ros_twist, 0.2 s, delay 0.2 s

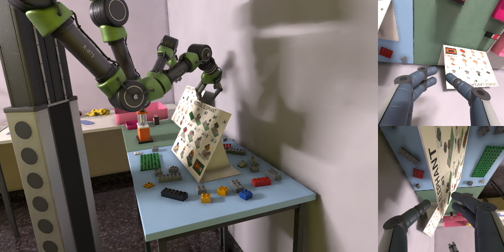R 460 318 303, -23 44 -87, -89 -46 0, 40, tips 0 -29 145, 12 28 147, -12 28 147. L 253 652 367, 15 36 -92, -55 80 23, 15, tips 0 17 145, 12 -15 146, -12 -15 146. Base. Camera 569 -863 492, -16 95 -26, 99 15 -6

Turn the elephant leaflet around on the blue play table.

right_twist: {linear: {x: 0.005, y: -0.012, z: -0.132}, angular: {x: 0.00, y: 0.00, z: 0.00}}
right_gripper: {position: 0.030}
right_thumb: {thumb_x: 0.000, thumb_y: 0.011, thumb_z: 0.000}
right_index: {index_x: 0.000, index_y: -0.013, index_z: 0.000}
right_middle: {middle_x: 0.000, middle_y: -0.013, middle_z: 0.000}
left_twist: {linear: {x: 0.000, y: 0.000, z: 0.000}, angular: {x: 0.00, y: 0.00, z: 0.00}}
left_gripper: {position: 0.015}
left_thumb: {thumb_x: 0.000, thumb_y: 0.000, thumb_z: 0.000}
left_index: {index_x: 0.000, index_y: 0.000, index_z: 0.000}
left_middle: {middle_x: 0.000, middle_y: 0.000, middle_z: 0.000}
cmd_vel: {linear: {x: 0.000, y: 0.000}, angular: {z: 0.00}}
